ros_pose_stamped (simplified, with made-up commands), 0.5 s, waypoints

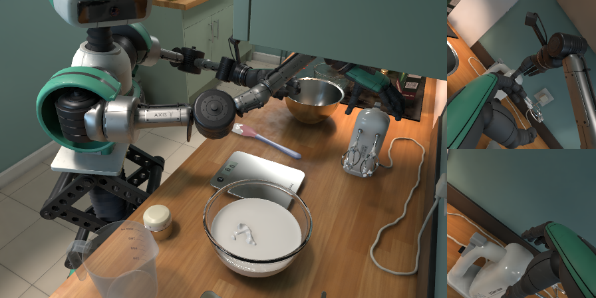R 752 -143 183, 19 -12 -98, 86 -46 22, 96, tips 15 -13 123, 21 104 125, 4 106 125, -13 107 122, -27 101 104. L 529 -77 214, 22 -98 0, -98 -22 0, 52, tips 15 -13 124, 24 -80 126, 7 -80 126, -10 -40 66, -21 -39 60. Base. Camera 341 -878 632, 3 80 -61, 100 -4 0
right_pose: {position: {x: 0.7519, y: -0.1431, z: 0.1833}, orientation: {x: 0.854, y: 0.508, z: 0.051, w: 0.098}}
right_gripper: {position: 0.0960}
right_thumb: {thumb_x: 0.0149, thumb_y: -0.0126, thumb_z: 0.1228}
right_index: {index_x: 0.0207, index_y: 0.1037, index_z: 0.1249}
right_middle: {middle_x: 0.0040, middle_y: 0.1064, middle_z: 0.1249}
right_ring: {ring_x: -0.0126, ring_y: 0.1067, ring_z: 0.1217}
right_little: {little_x: -0.0273, little_y: 0.1010, little_z: 0.1040}
left_pose: {position: {x: 0.5291, y: -0.0766, z: 0.2141}, orientation: {x: 0.552, y: -0.444, z: 0.552, w: 0.440}}
left_gripper: {position: 0.0519}
left_thumb: {thumb_x: 0.0152, thumb_y: -0.0131, thumb_z: 0.1242}
left_index: {index_x: 0.0240, index_y: -0.0798, index_z: 0.1256}
left_middle: {middle_x: 0.0065, middle_y: -0.0803, middle_z: 0.1257}
left_ring: {ring_x: -0.0097, ring_y: -0.0403, ring_z: 0.0659}
left_little: {little_x: -0.0214, little_y: -0.0391, little_z: 0.0598}
base: {forward: 0.0000, left: 0.0000, turn_left: 0.000}

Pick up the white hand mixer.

right_pose: {position: {x: 0.7522, y: -0.1420, z: 0.1634}, orientation: {x: 0.855, y: 0.506, z: 0.050, w: 0.098}}
right_thumb: {thumb_x: 0.0149, thumb_y: -0.0120, thumb_z: 0.1230}
right_index: {index_x: 0.0210, index_y: 0.1054, index_z: 0.1246}
right_middle: {middle_x: 0.0040, middle_y: 0.1063, middle_z: 0.1249}
right_ring: {ring_x: -0.0126, ring_y: 0.1072, ring_z: 0.1214}
right_little: {little_x: -0.0282, little_y: 0.1041, little_z: 0.1019}
left_pose: {position: {x: 0.5288, y: -0.0765, z: 0.2143}, orientation: {x: 0.552, y: -0.444, z: 0.552, w: 0.440}}
left_gripper: {position: 0.0521}
left_thumb: {thumb_x: 0.0152, thumb_y: -0.0133, thumb_z: 0.1246}
left_index: {index_x: 0.0240, index_y: -0.0799, index_z: 0.1256}
left_middle: {middle_x: 0.0065, middle_y: -0.0804, middle_z: 0.1258}
left_ring: {ring_x: -0.0097, ring_y: -0.0397, ring_z: 0.0653}
left_little: {little_x: -0.0207, little_y: -0.0391, little_z: 0.0592}
base: {forward: -0.0001, left: 0.0001, turn_left: 0.000}
